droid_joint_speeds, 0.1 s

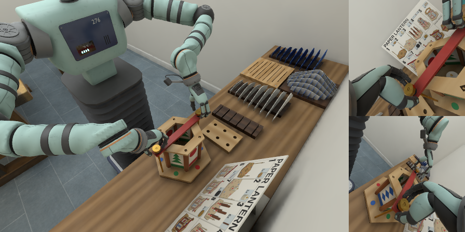R joints 68 46 -67 83 124 -65 -31, 503 -87 201, 0 1 -100, 4 100 1, 35, tips 13 16 105, 20 63 105, 5 63 105. L joints 66 53 -71 111 65 -82 96, 499 135 200, -1 0 -100, -99 11 1, 35, tips 13 -15 104, 20 -63 105, 5 -63 106. Torso joints 329. Base. Camera 785 -234 689, -51 44 -74, 70 71 -7

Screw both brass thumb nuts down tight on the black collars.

[0.27, -0.70, 0.09, -1.25, 1.11, -1.92, -1.44, 0.59, -0.001, 0.021, 0.000, 0.001, -0.018, 0.000, 0.000, 0.000, 0.000, 0.26, -0.57, -0.14, -0.34, 0.95, -1.92, 2.69, 0.59, 0.001, -0.017, -0.001, 0.000, 0.020, 0.000, 0.000, 0.025, -0.005, 0.000, 0.000, 0.000, 0.00]
